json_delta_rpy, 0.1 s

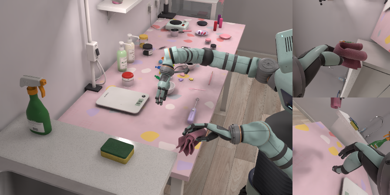R 745 -242 98, 13 12 -98, 74 65 18, 36, tips 13 15 104, 18 64 105, 4 63 106. L 816 141 188, 80 -7 -60, -44 61 -66, 13, tips 19 -56 91, 19 -72 106, 3 -89 105. Camera 1295 818 917, -34 -76 -56, -92 40 1

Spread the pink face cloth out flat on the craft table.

{"left": {"position": {"x": -7.9, "y": -19.6, "z": -6.3}, "rotation": {"roll": 0.4, "pitch": 1.7, "yaw": -3.9}, "grip": 0.00}}
